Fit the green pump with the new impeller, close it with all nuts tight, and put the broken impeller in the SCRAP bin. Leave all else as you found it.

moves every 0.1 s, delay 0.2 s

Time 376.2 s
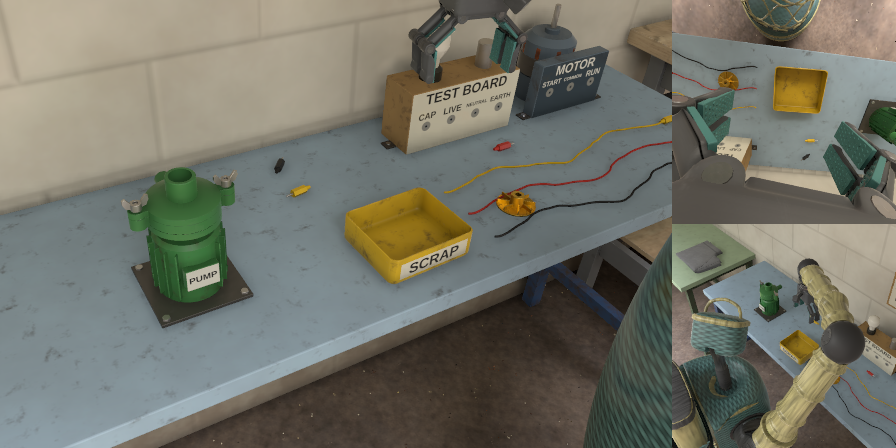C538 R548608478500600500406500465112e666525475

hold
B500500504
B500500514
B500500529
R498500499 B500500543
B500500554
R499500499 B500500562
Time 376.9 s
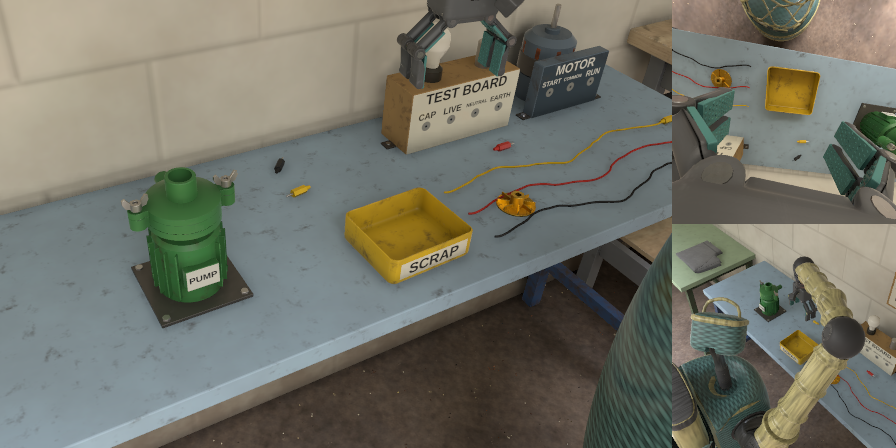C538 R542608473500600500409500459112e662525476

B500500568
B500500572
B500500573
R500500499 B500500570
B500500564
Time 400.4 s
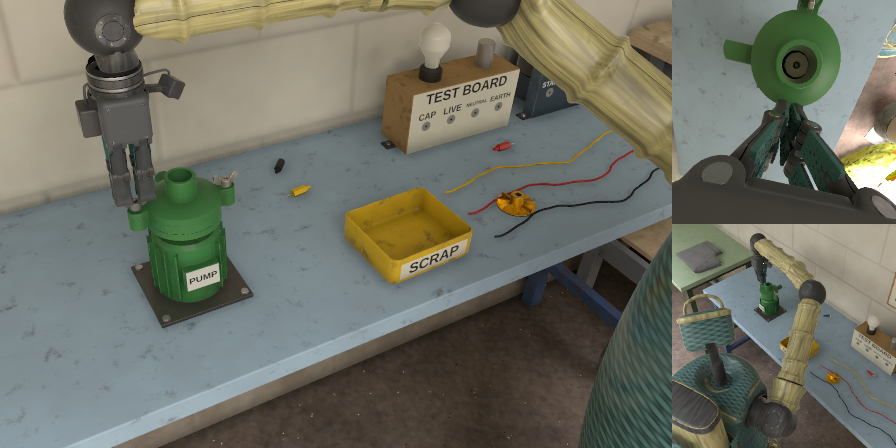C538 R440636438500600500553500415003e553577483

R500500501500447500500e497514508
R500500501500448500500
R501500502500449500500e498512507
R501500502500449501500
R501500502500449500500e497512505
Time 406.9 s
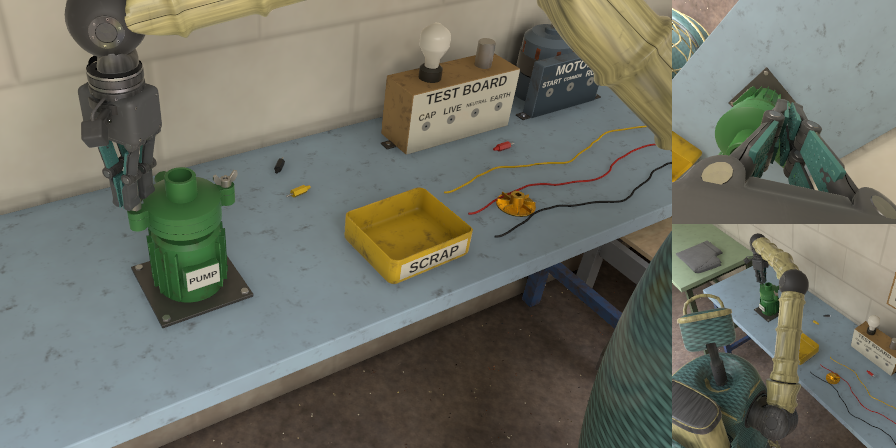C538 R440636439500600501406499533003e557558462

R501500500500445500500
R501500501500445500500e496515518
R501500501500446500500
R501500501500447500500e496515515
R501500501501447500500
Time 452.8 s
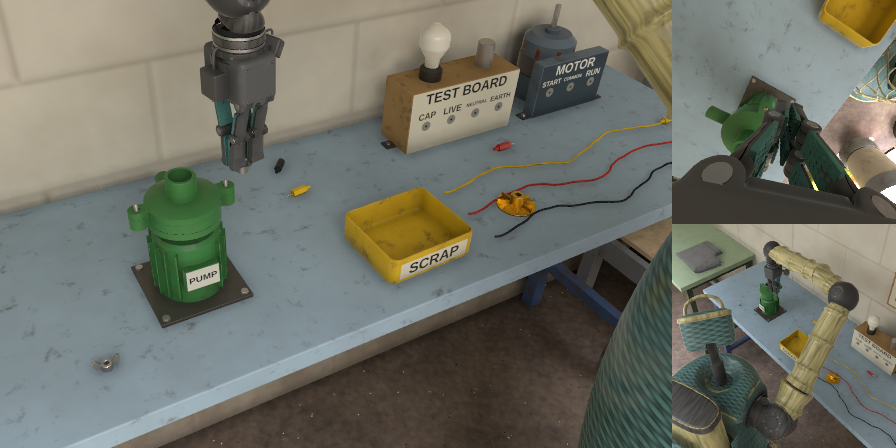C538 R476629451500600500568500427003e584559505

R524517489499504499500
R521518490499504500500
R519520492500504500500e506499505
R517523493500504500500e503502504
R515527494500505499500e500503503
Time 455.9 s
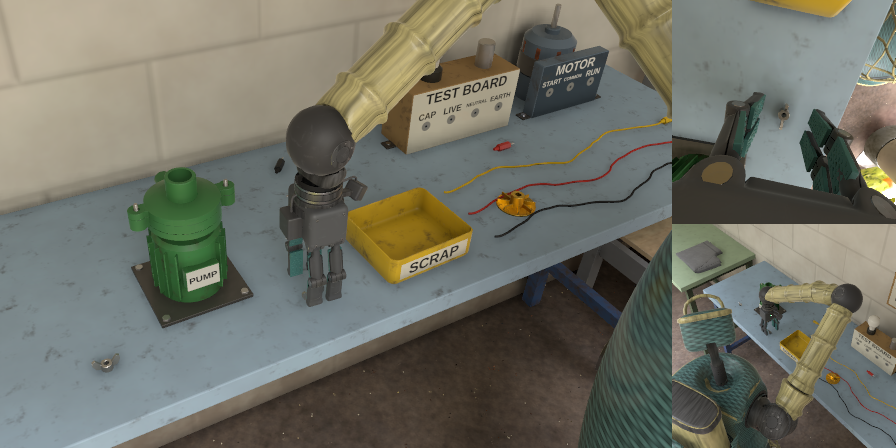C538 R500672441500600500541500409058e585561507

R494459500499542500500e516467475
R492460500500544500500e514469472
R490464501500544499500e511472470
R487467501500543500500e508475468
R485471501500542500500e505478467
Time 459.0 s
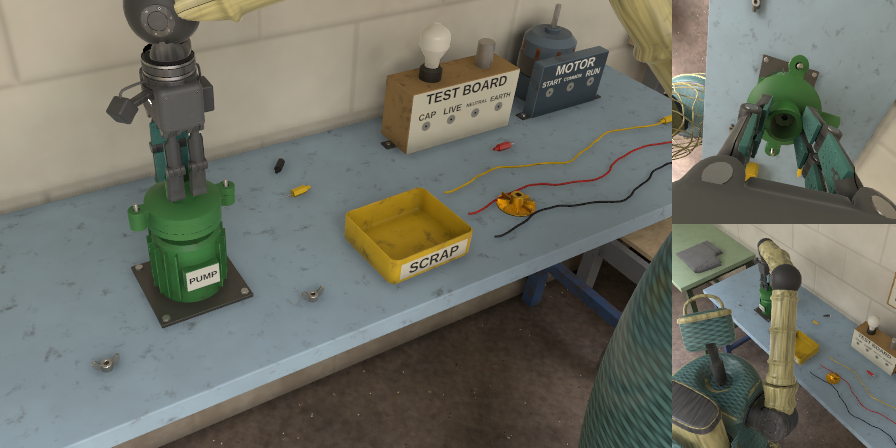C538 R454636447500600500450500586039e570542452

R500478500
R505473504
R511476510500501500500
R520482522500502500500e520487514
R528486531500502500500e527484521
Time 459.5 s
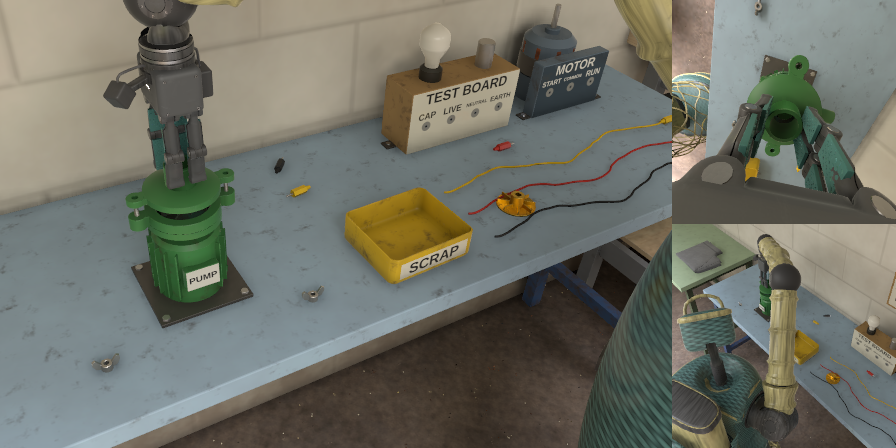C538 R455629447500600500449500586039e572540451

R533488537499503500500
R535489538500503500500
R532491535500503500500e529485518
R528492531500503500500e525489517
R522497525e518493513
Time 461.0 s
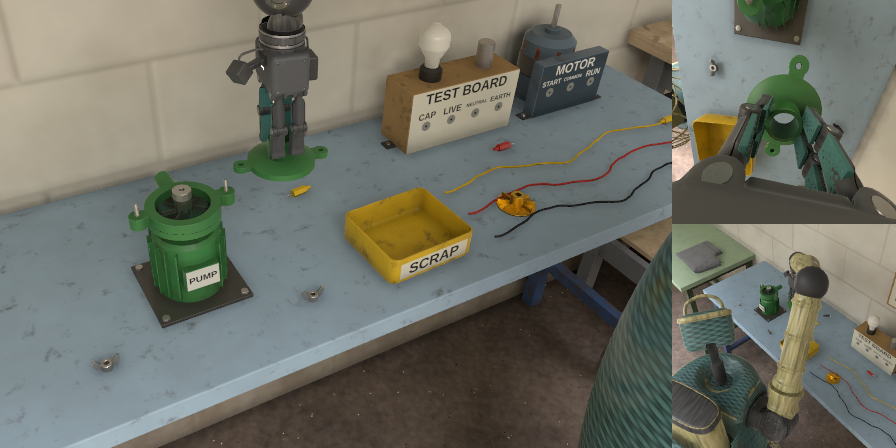C538 R486642481500600500462500592039e594531470

R502541500500502500500e482513502
R501534500500501500500e482510495
R501527500500501500500e483507487
R501519499
R501512500
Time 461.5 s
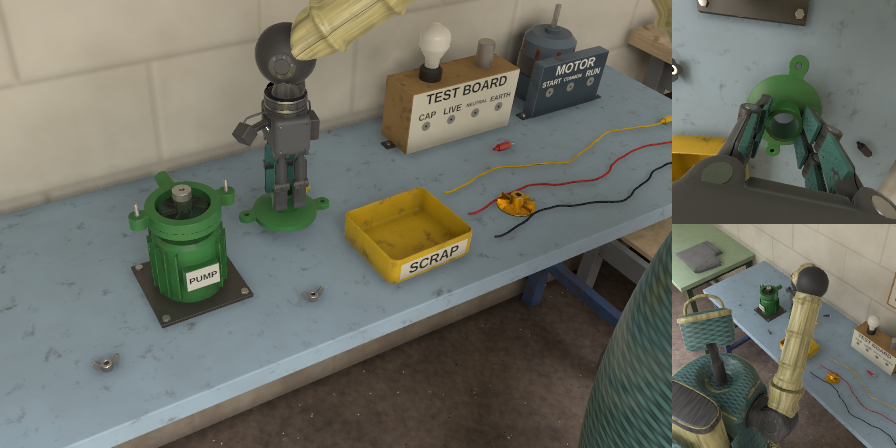C538 R487666482500600500466500594039e584537472

R500504500
R500499499
hold
hold
R500498500
hold
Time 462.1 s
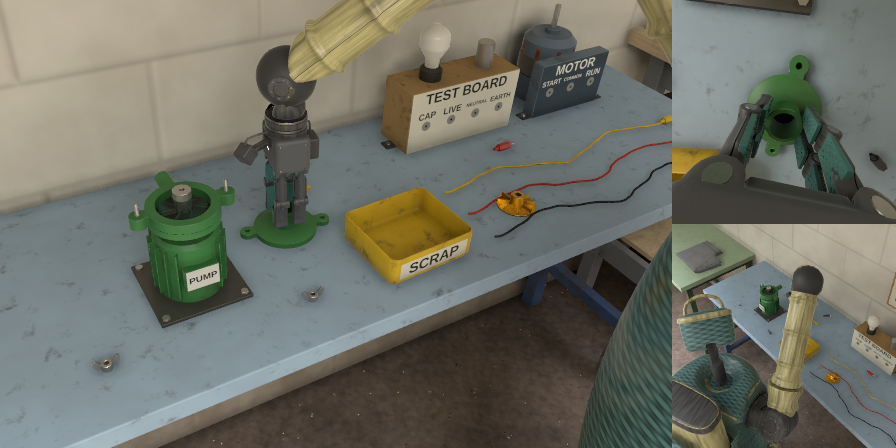C538 R487673482500600500466500594039e580539470

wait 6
R500500500500500500519
hold
hold
hold
R501498499500500500480
R500486499
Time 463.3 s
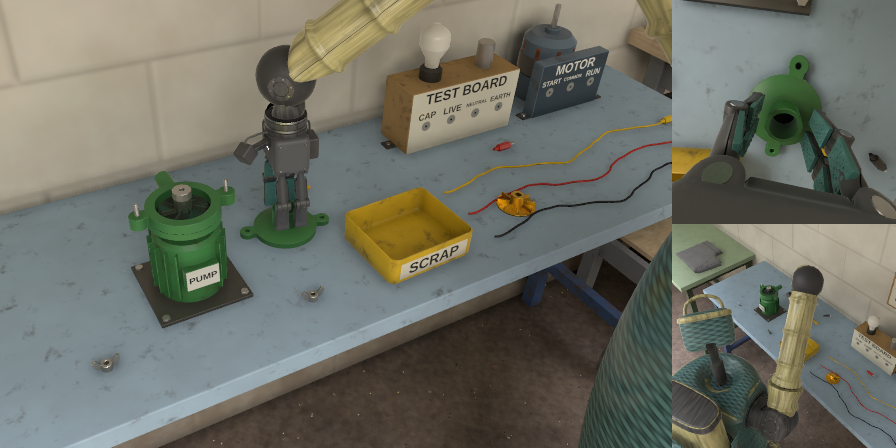C538 R487673482500600500466500594058e580539470

R500472500
R499462499e516487495
R498459497500501500500e516487494
R496462495e513489493
R494465493500501500500e510491492
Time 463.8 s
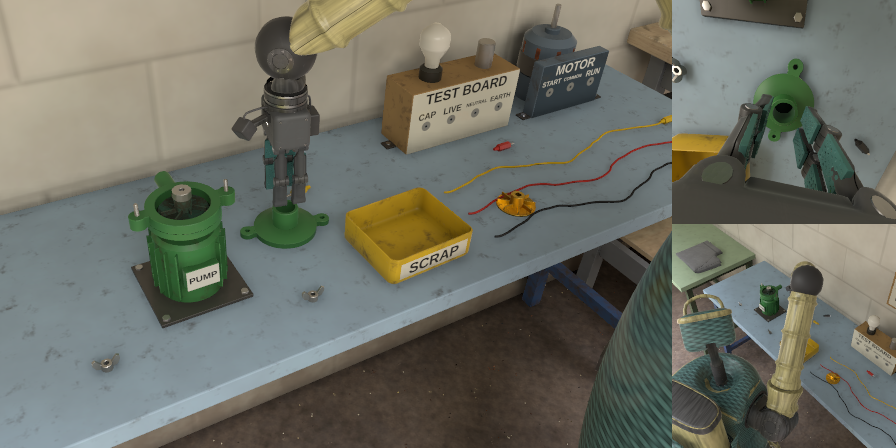C538 R487660482500600500466500594038e585535468

R493468490e506493491
R490469488500501499500e503495490
R488473486e499497489
R486476485500501500500e497498489
R485480483e495500488
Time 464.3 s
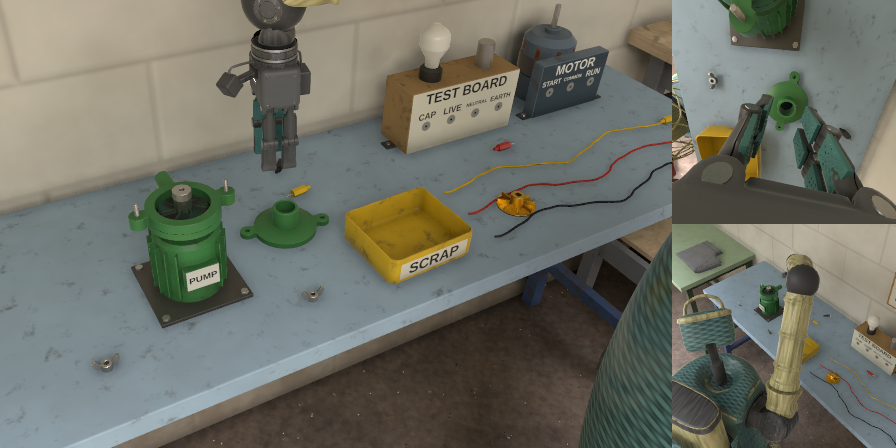C538 R482642477500600500468500595038e590530463

R483483481500501500500e492502487
R480486478e488504486
R478488475500501500500e486506485
R475491471500501500500e482509483
R471493468500501500500e479511481
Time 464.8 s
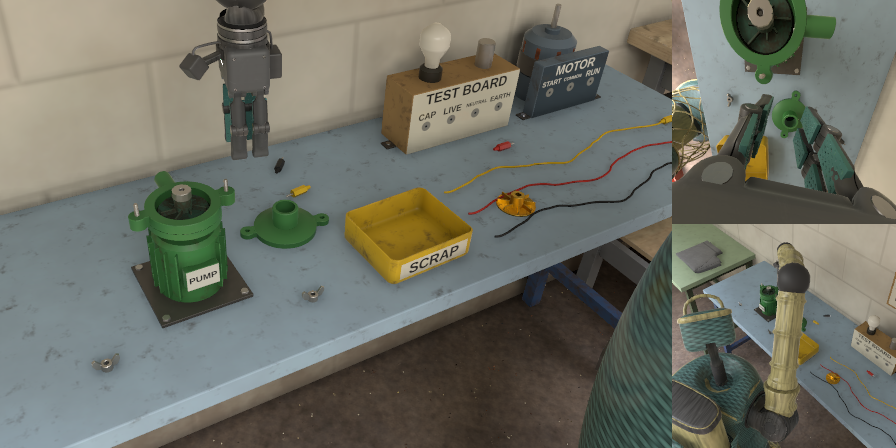C538 R473632467500600500470500595038e586531456

R472497470500501500500e479512482
R476500473e482513492
R481504478500501501500e485513504
R485510483e487513510
R490515489e489511508
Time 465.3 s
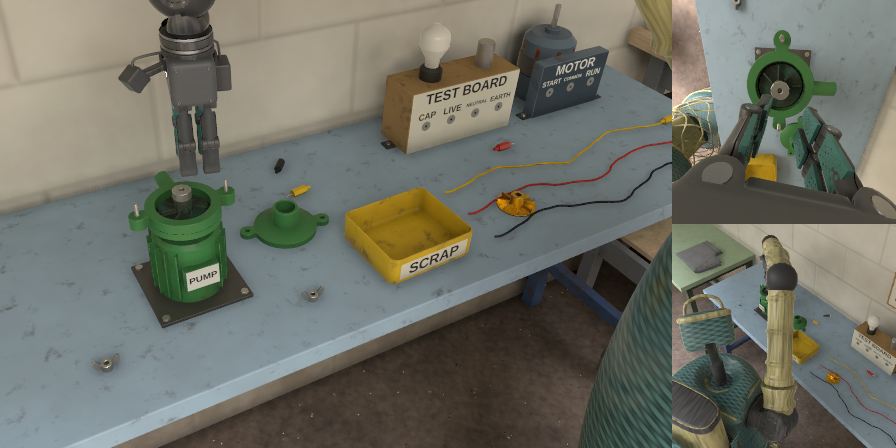C538 R458630451501600500472500596038e575537448

R494518494
R498517497
R500514499
R500507500
R500502500
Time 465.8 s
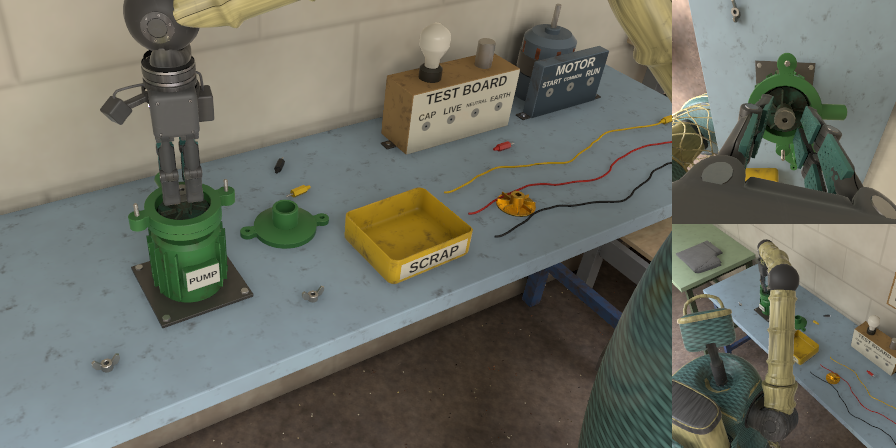C538 R454638447500600500472500596038e569543450

hold
hold
R500499500500500500474
hold
R500500500
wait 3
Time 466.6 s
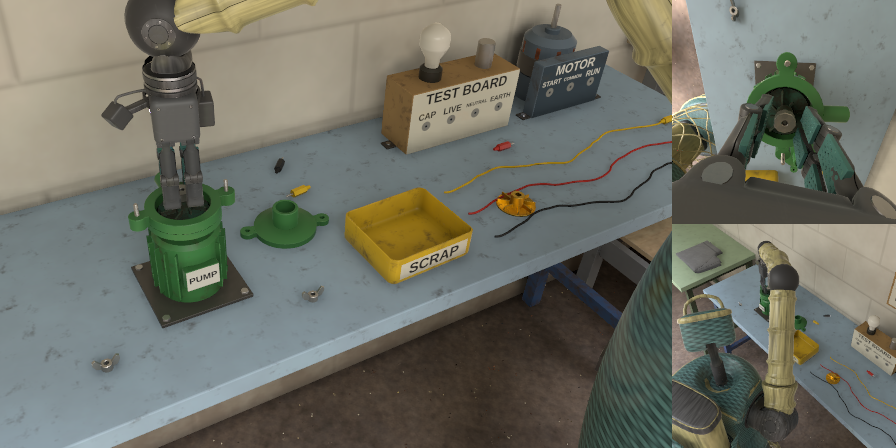C538 R454640447500600500472500596034e569543450

R500500500500498500500
R500500500500479500500
R500500500500457500500e500507530
R500499500500446500500
R500499500499444500500e499513537
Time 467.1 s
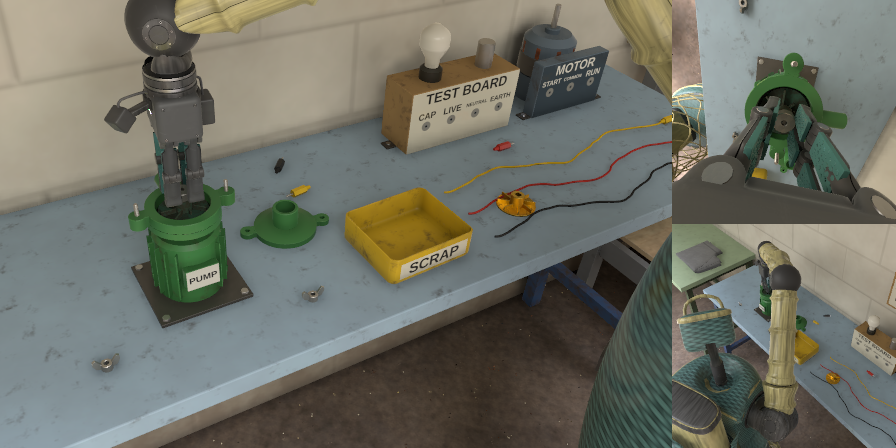C538 R454640447500600501452499588021e569543452

R500499500499444500500
R501499500499444500500e498516535
R501499500500444500500
R501499500500444500500e496519531
R501499500500444500500
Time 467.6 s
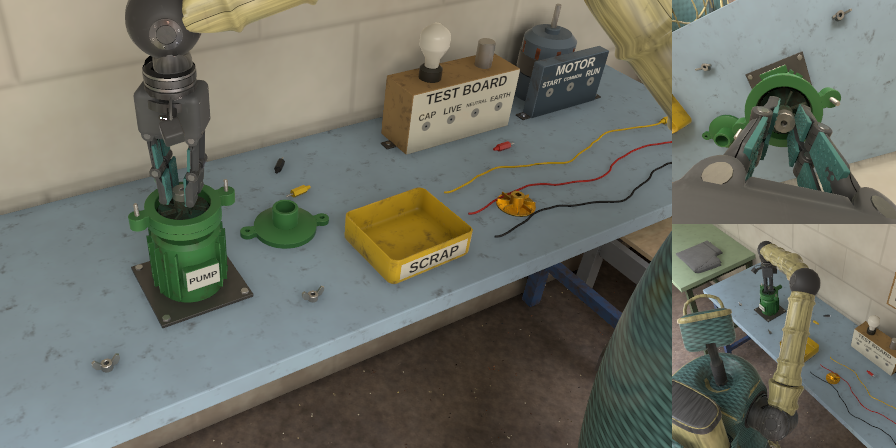C538 R454640447500600500400500500021e569550471

R501499501500444499500e496520526
R501499501500444499500
R501499501500445499500e495520522
R501499501500445500500
R501499501500444500500e496521519
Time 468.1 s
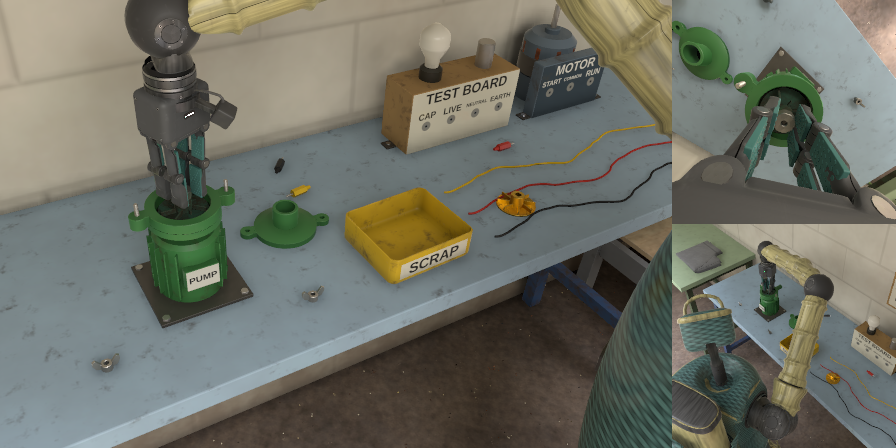C538 R454640447500600500451500413021e567560485

R501499501500445500500
R501499502500447499500e495520515
R501499502500447499500
R501499502500447500500e496518513
R501499502500447500500
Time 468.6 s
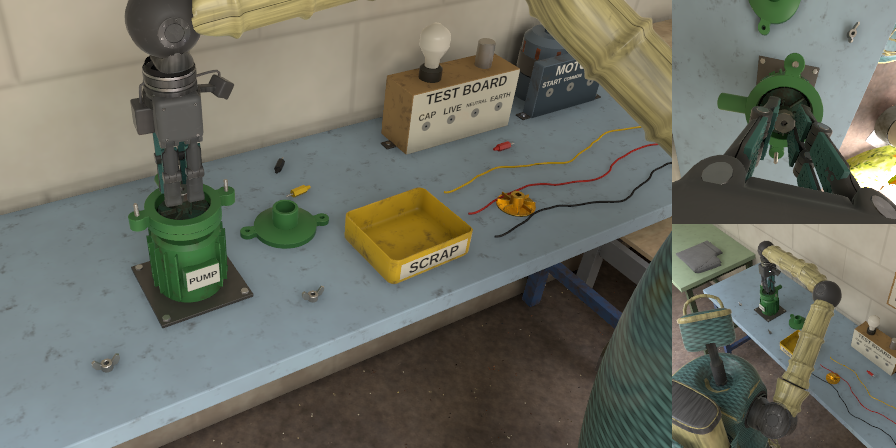C538 R454639446500600500551500414021e565571495

R501499502501447500500e496517510
R501499502501447500500
R501499502500447500500e496517509
R501499502500447500500
R501499502501446500500e496516507
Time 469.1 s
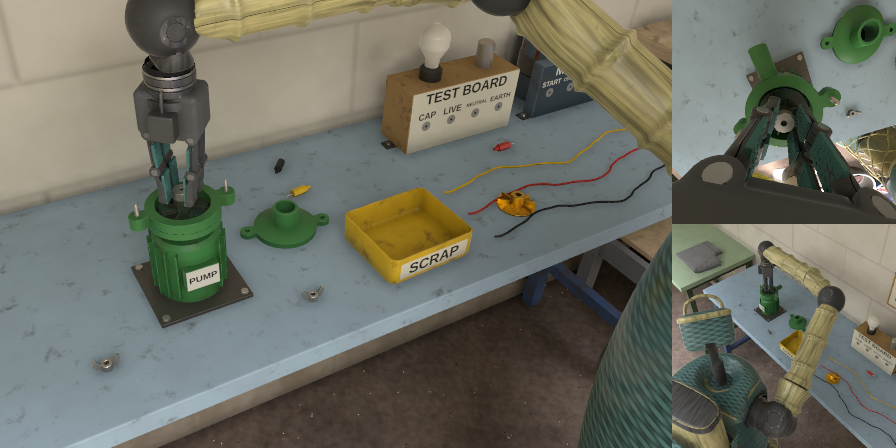C538 R454639446500600500600500497021e563580500

R501499502501447500500
R501499503500449500500e497514506
R501499503500449500500
R501500503501449500500e497512504
R501500503501449500500
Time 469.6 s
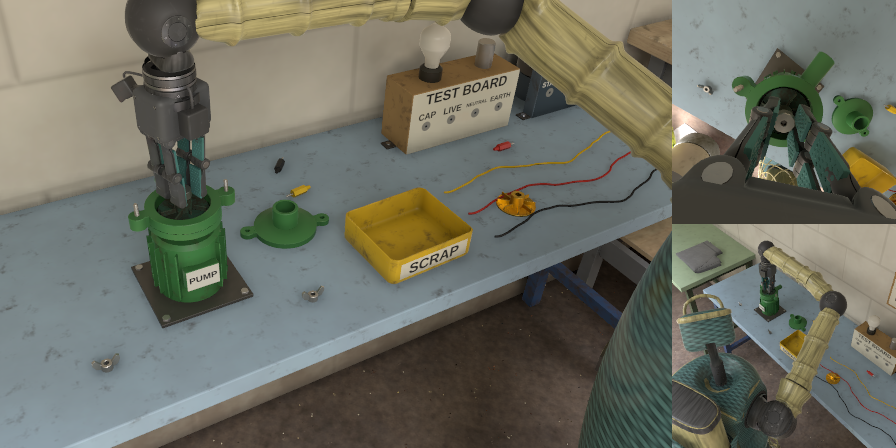C538 R454639446500600500556500583021e560589504

R501500503501450500500e497512504
R501500503501451500500
R501500503501467500500e498508502
R501500503501487500516
hold
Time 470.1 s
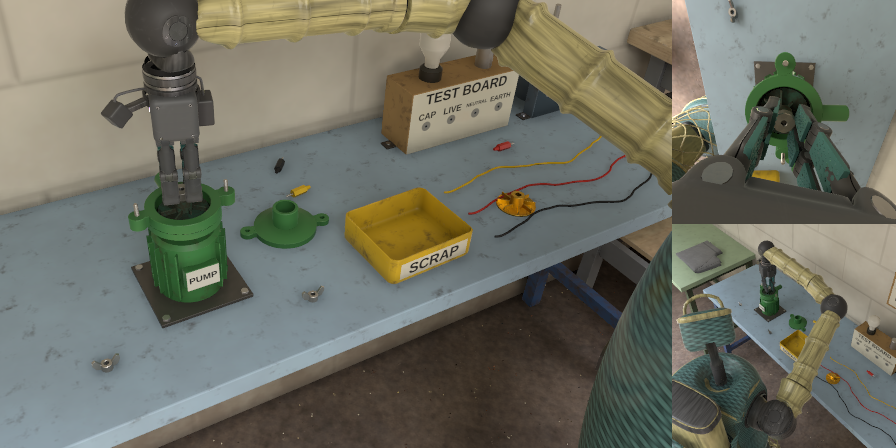C538 R454639446500600500467500595021e559595506

hold
hold
R500500498500502500500
R500500498500518500500
R500499499500538500500e502491497
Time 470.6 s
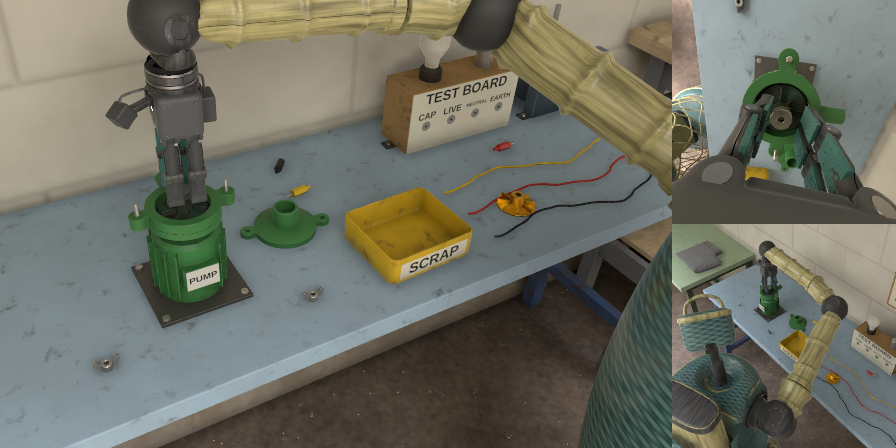C538 R454639447500600500463500593037e559596506

R500499499500548500500
R500500500500550500500e503488497
R500500500500551500500
R500499500499551500500e503488496
R500499499499551500500e503489496
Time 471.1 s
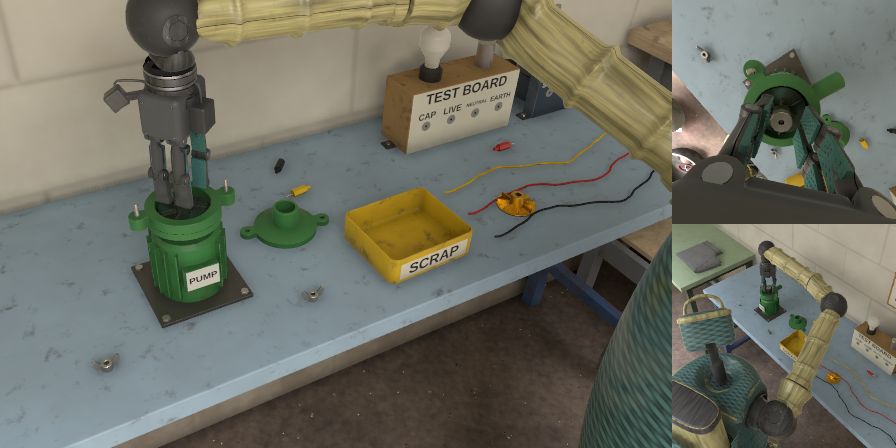C538 R454639447500600500537500593037e560591505

R500500500500552500500e504487496
R500499499500553500500
R500500499500553500500e504485494
R500499500500553500500
R500500500500553500500e504485492
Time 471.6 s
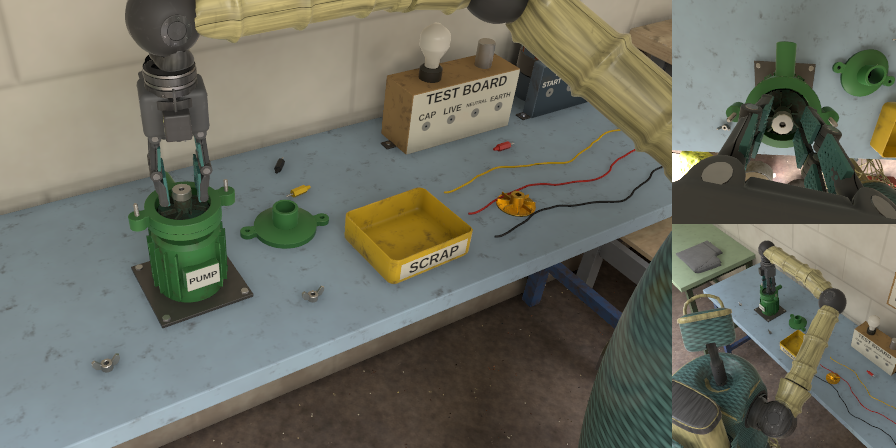C538 R454639447500600500598500520038e562584502

R501499499500553500500
R500499499500553500500e504484491
R500499500500553500500
R500500500500553500500e504484489
R501499500500553500500
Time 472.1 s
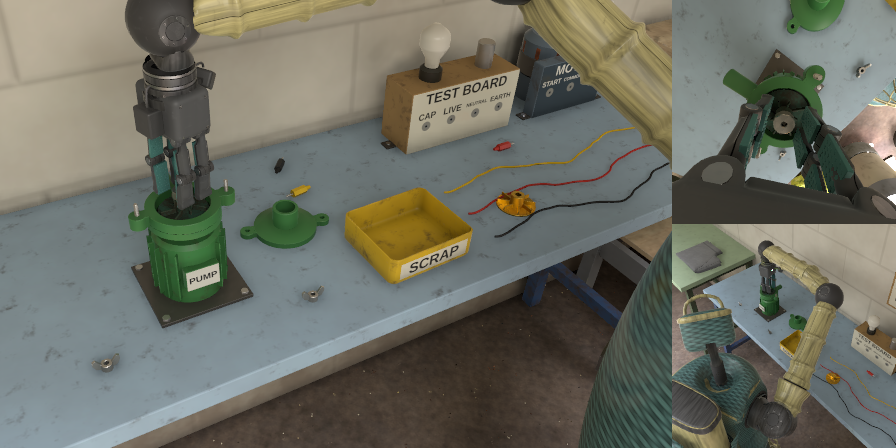C538 R454639447500600500569500427037e564575497

R500499499500554500500e505482486
R500499499500555500500
R500500499499556500500e504482484
R500499500500556500500
R500500500500555500500e504481480
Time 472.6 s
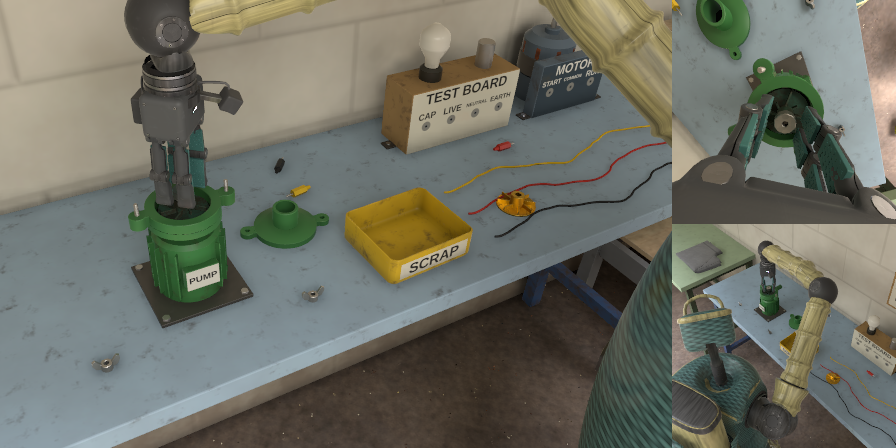C538 R454639447500600500473500404038e566565490

R500499499500556501500
R500500499500556500500e504482477
R500499499500555500500
R500500500500556500500e503484474
R501499500500556500500
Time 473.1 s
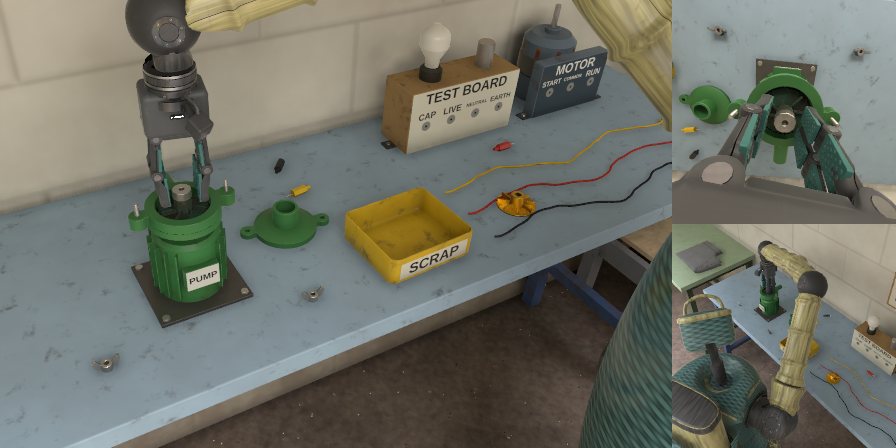C538 R454639447500600500403500477037e568554478

R500499500500555500500e502486470
R500499499500556500500
R500500499500556500500e502488467
R500500499500555500500
R500500500500538500500
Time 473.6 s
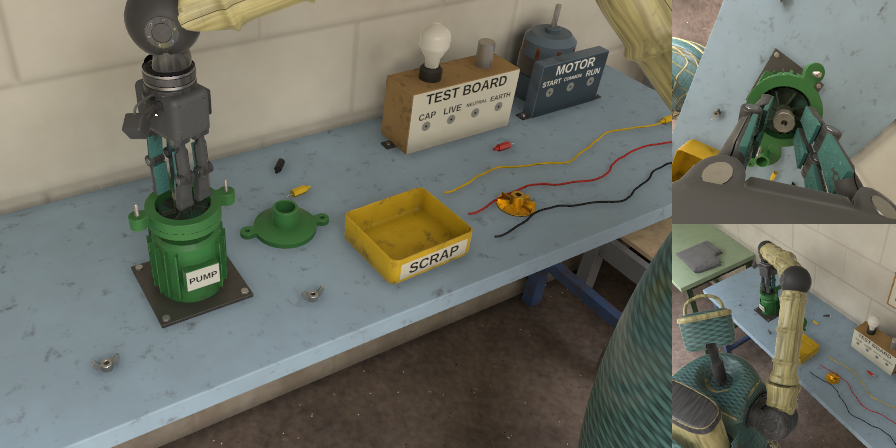C538 R454639447500600500433500574037e569546462

R500499500500516500500
hold
hold
R500501499500499500474
R501501499500495500500
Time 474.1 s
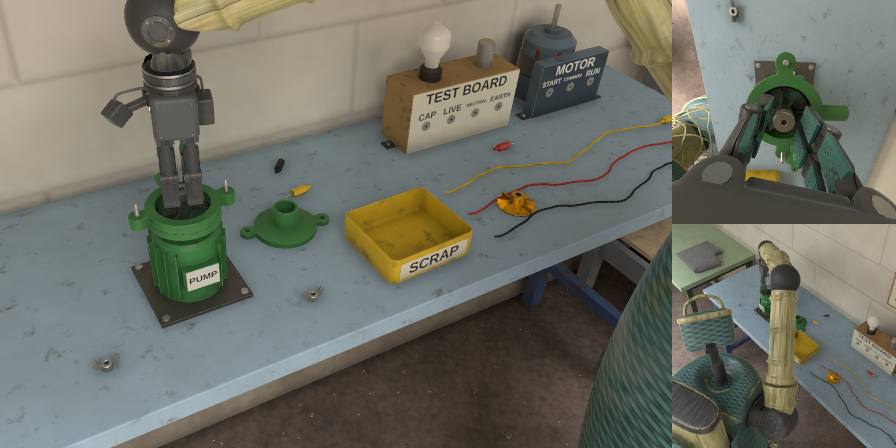C538 R454639447500600500473500596037e569543451

R501501500500476500500e501504518
R500500500500455500500
R501500499500445500500e499511536
R501500499500443500500
R501500500500444500500e498515534
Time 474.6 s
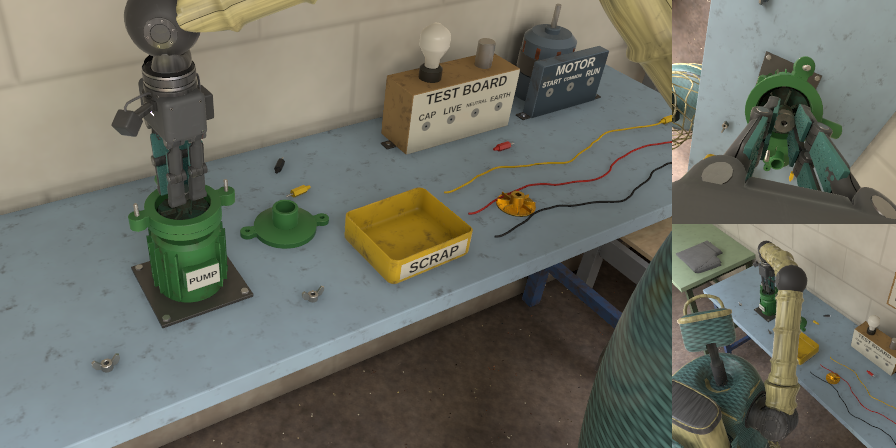C538 R454639447500600500433500574021e569545457

R501500500500444500500
R501500500499443500500e497518532
R501500500499443500500
R501500500500444500500e496520528
R501500500500444500500
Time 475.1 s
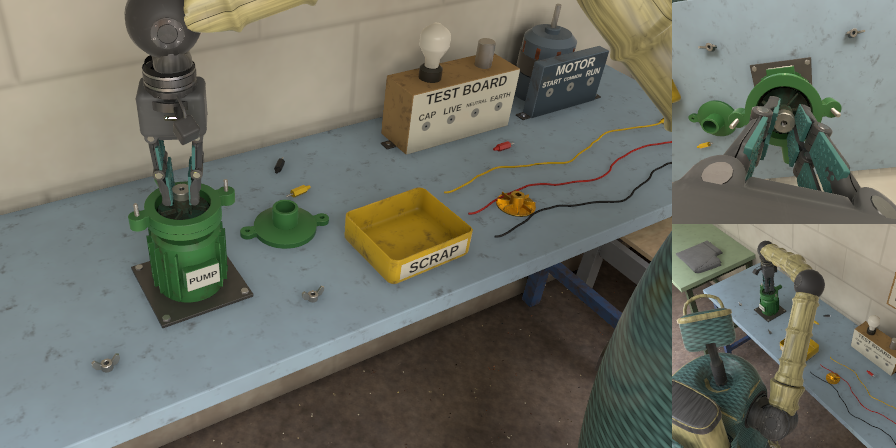C538 R454639447500600500403500477021e568552475

R501500500500443499500e495522525
R501500500500443499500
R501500501500444499500e496521520
R501500501500444500500
R501500501500445500500e496520517
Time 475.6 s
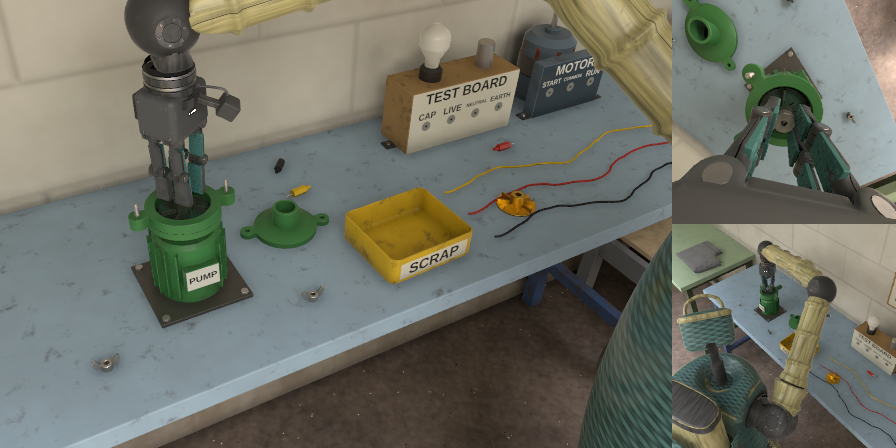C538 R454639447500600500473500404021e566563488

R501500501500446500500
R501500501500446500500e495520514
R501500501500446500500
R501500502501446500500e495518511
R501500502501447500500
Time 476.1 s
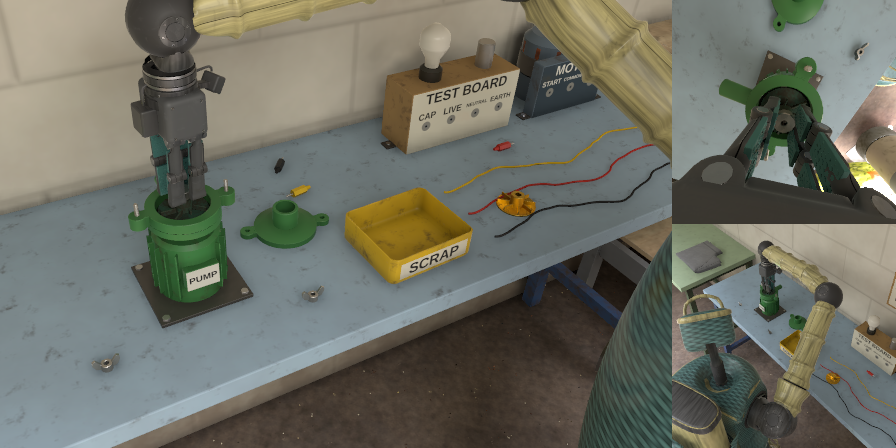C538 R454639446500600500569500427021e564573496

R501500502501447500500e496518510
R501500502501446500500
R501500502500446500500e496517508
R501500502500447500500
R501500502501447500500e496515506
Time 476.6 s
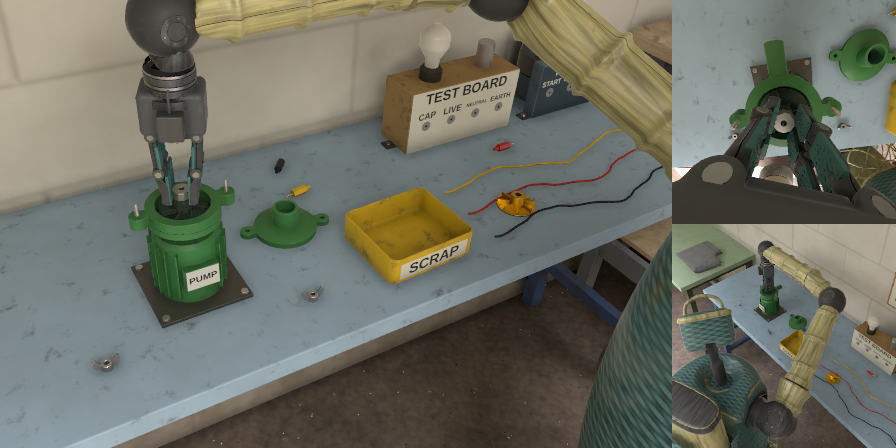C538 R454639446500600500598500520021e562582501

R501500502501448500500
R501500502500449500500e495515505
R501500502501449500500
R501500502501449500500e497513504
R501500502501449500500
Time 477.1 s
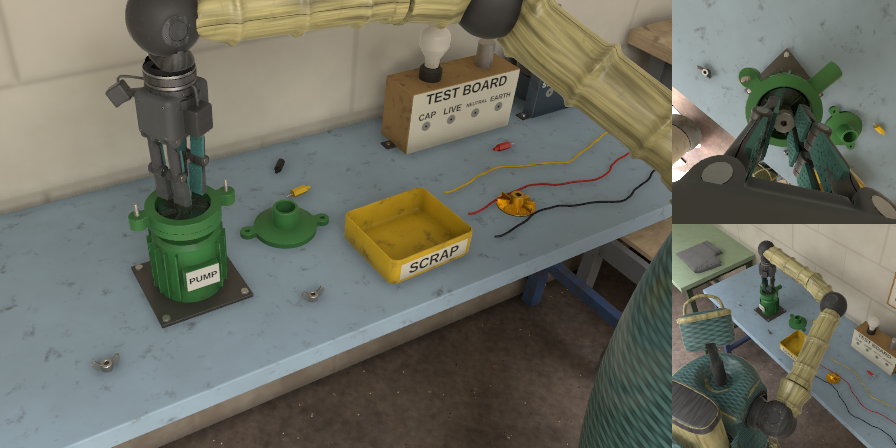C538 R454639446500600500537500593021e560590505

R501500502501451499500e498512503
R501500502501468500500
R501500502500488500516
hold
hold
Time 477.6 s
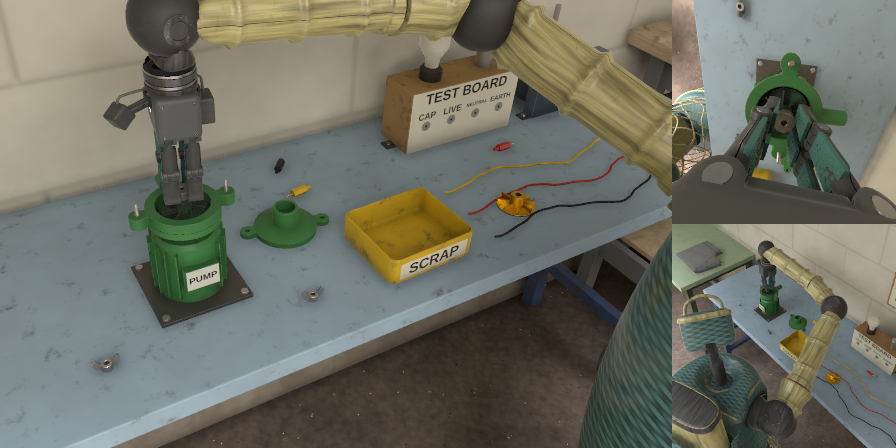C538 R454639446500600500463500593021e559596506

hold
R500499499501502500500
R500500500500519500500
R500500500500539500500e502492498
R500499500500549500500
